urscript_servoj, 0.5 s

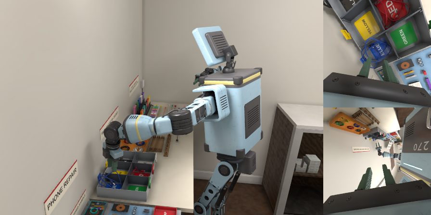R joints 83 78 -73 117 -17 59 -85, 346 -202 353, -10 98 -20, -99 -12 -9, 31. L joints 83 105 -88 82 -79 70 53, 246 723 140, 13 -3 -99, -97 20 -13, 32. Torso joints 508. Base. Camera -604 1449 872, 57 -74 -35, -78 -62 3
servoj([1.4536, 1.3682, -1.2661, 2.0482, -0.3011, 1.0229, -1.4873]) # right
rq_move(184) # right
servoj([1.4479, 1.8322, -1.5439, 1.4278, -1.3724, 1.2223, 0.9281]) # left
rq_move(181) # left
set_torso([0.508])
set_base([0.000, 0.000, 0.0000])

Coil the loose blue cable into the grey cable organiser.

servoj([1.4960, 1.8404, -1.6491, 1.3140, -1.1637, 1.0600, 1.4552]) # left
rq_move(177) # left
